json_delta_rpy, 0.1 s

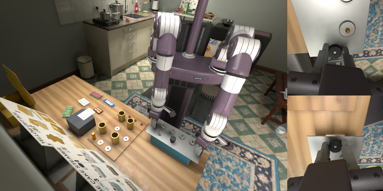R 385 -116 101, 0 0 -100, -99 16 0, 29. L 478 131 96, 0 0 -100, -81 59 0, 29. Base. Camera 928 -77 746, -75 -16 -64, -26 96 6

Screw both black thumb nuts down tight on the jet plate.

{"right": {"rotation": {"roll": 0.0, "pitch": 0.0, "yaw": -0.8}, "grip": 0.22}, "left": {"grip": 0.23}}
